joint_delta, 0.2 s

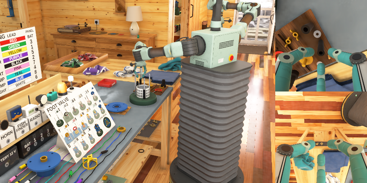R joints -8 116 15 98 -100 113 67, 372 -501 1170, 0 0 -100, 0 100 0, 30, tips 0 -23 146, 20 12 147, -20 12 147. L joints 74 20 -78 66 -141 108 40, 605 140 880, 0 0 -100, 87 50 0, 34, tips 0 25 147, 22 -12 147, -22 -13 147. Torso joints 396. Base. Camera -1099 1510 1601, 73 -58 -36, -62 -78 -1

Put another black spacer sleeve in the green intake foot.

R500500500500500500500501t500500500i499499501m500499501 L486498501495497486504499t500500500i500500500m500500500 B500500500
